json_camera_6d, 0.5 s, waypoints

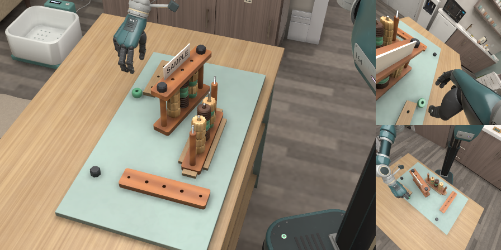R -155 -186 1439, 0 70 72, -47 63 -61, 53, tips 15 13 124, 24 81 125, 7 81 125, -10 40 66, -21 39 59. Base. Camera 1064, 0 -69 -72
{"arm": {"position": [-0.155, -0.186, 1.439], "rotation": [0.882, 0.334, -0.331, -0.470, 0.633, -0.614], "gripper": 0.053, "thumb": [0.015, 0.013, 0.124], "index": [0.024, 0.081, 0.125], "middle": [0.007, 0.081, 0.125], "ring": [-0.010, 0.040, 0.066], "little": [-0.021, 0.039, 0.059]}, "base": [0.000, 0.000, 0.000]}

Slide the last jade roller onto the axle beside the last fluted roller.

{"arm": {"position": [-0.162, -0.137, 1.497], "rotation": [0.957, 0.212, -0.197, -0.290, 0.686, -0.668], "gripper": 0.053, "thumb": [0.015, 0.013, 0.124], "index": [0.024, 0.080, 0.125], "middle": [0.007, 0.081, 0.125], "ring": [-0.010, 0.040, 0.066], "little": [-0.021, 0.039, 0.059]}, "base": [0.000, 0.000, 0.000]}
